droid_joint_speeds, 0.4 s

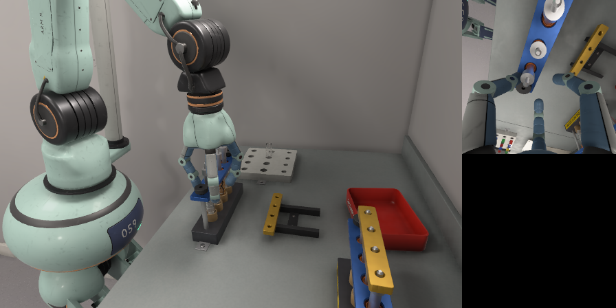R joints 13 2 126 3 44 -5, 333 -75 125, -1 1 -100, 99 -17 -1, 54, tips 0 -38 147, 29 17 147, -30 17 146. Torso joints 255. Base. Camera 511 -525 406, -27 87 -41, 96 26 -7

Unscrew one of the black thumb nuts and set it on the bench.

[0.13, 0.09, -0.12, 0.02, 0.04, -0.14, 0.70, 0.000, 0.006, 0.000, 0.000, 0.000, 0.000, 0.000, 0.000, 0.000, 0.000, 0.000, 0.000, -0.001]
